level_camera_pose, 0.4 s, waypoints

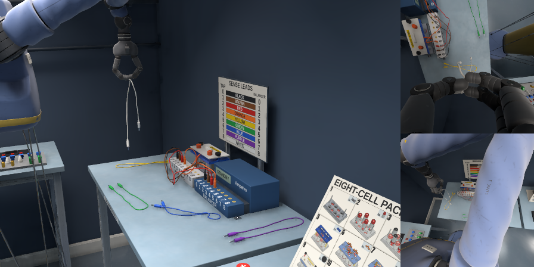R -343 239 1946, 1 100 0, -98 1 -21, 0, tips 0 -9 159, 15 5 160, -15 4 160. Base. Camera 690, -1 25 97, 100 2 0
R414560737501600500402501479000t500500500i500500500m500500500 B500500500

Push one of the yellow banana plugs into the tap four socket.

R415560736500600500402500479000t500514490i500489493m500488493
